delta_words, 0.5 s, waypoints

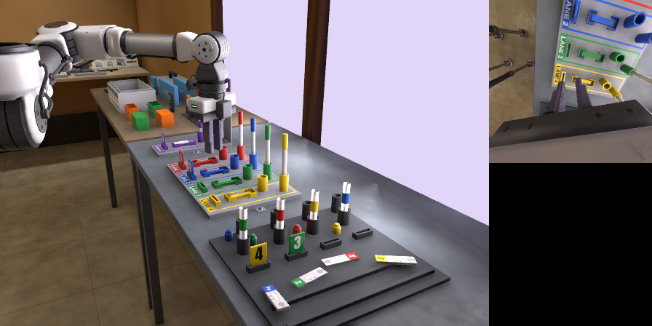R -75 298 870, -1 100 1, 62 0 79, 20. Base. Camera 1239, 0 36 93, 100 1 0

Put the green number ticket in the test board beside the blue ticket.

R right 86 up 7 near 130 ccw 34 B500500500
